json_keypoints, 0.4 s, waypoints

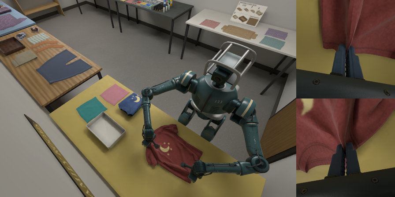R 535 -185 43, 0 1 -100, 100 6 0, 5. L 508 173 42, 0 0 -100, -100 -8 0, 4. Base. Camera 830 83 1125, -46 -41 -78, -65 76 -2
{"right": {"points": [534.9, -185.7, 163.1, 522.6, -185.6, 43.1, 547.3, -184.2, 43.1]}, "left": {"points": [508.0, 173.2, 162.0, 496.4, 172.3, 42.0, 520.0, 174.1, 42.0]}, "base": [0.0, 0.0, 0.000]}

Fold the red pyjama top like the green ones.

{"right": {"points": [522.6, -186.8, 216.6, 513.1, -186.4, 96.2, 539.5, -185.2, 97.1]}, "left": {"points": [498.9, 175.2, 213.4, 492.5, 174.8, 93.1, 513.1, 176.0, 93.8]}, "base": [0.0, 0.1, 0.000]}
